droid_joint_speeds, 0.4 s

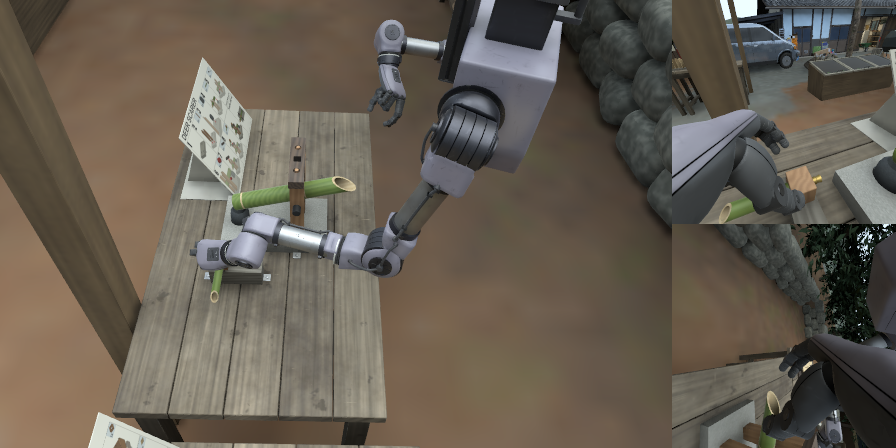R joints -10 47 116 -86 95 46, 282 -223 340, 33 45 -83, -83 56 -3, 63, tips 15 8 124, 24 86 125, 5 86 126, -11 40 66, -27 38 60. L joints 12 8 79 27 -44 19, 586 270 154, 19 -49 -85, -95 -31 -4, 60, tips 14 -9 125, 24 -84 125, 5 -84 125, -11 -40 66, -27 -38 59. Torso joints 602. Base. Camera 56 1019 1327, 17 -62 -76, -95 -31 5

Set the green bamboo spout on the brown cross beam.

[0.01, -0.01, 0.00, 0.00, 0.01, 0.00, 0.35, 0.000, 0.000, 0.000, 0.000, 0.000, 0.000, 0.000, 0.000, 0.000, 0.000, 0.000, 0.000, 0.000, 0.000, 0.000, 0.08, 0.00, -0.16, 0.13, 0.01, -0.06, 0.37, 0.000, 0.000, 0.000, 0.000, 0.000, 0.000, 0.000, 0.000, 0.000, 0.000, 0.000, 0.000, 0.000, 0.000, 0.000, 0.000, 0.000, 0.000, 0.000]
